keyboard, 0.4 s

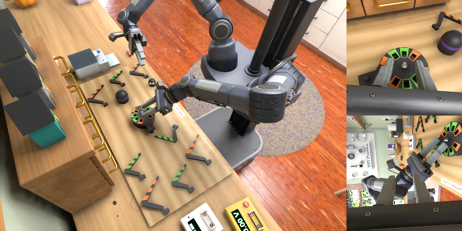R -125 597 698, 35 23 -91, -18 97 17, 30. L -115 741 550, -81 57 -9, -11 0 99, 38. Base. Camera 821, 0 82 58, 100 0 0

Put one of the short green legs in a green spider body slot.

L> d1 r10 s50 i1 q14 l1
